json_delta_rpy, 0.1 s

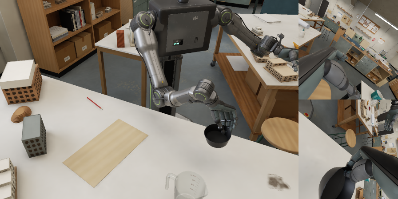R 707 -58 158, 57 6 -82, -36 91 -19, 0, tips 18 48 147, 24 64 149, 5 61 148, -14 57 144, -33 61 130. L 577 509 325, 93 -10 -35, -12 -99 -3, 114, tips 18 13 147, 25 -124 148, 5 -124 149, -15 -125 145, -33 -123 122. Camera 1328 -677 941, -74 28 -61, 34 94 2

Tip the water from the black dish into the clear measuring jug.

{"right": {"position": {"x": 14.3, "y": -13.2, "z": 7.1}, "rotation": {"roll": -0.2, "pitch": 0.0, "yaw": -3.0}}}
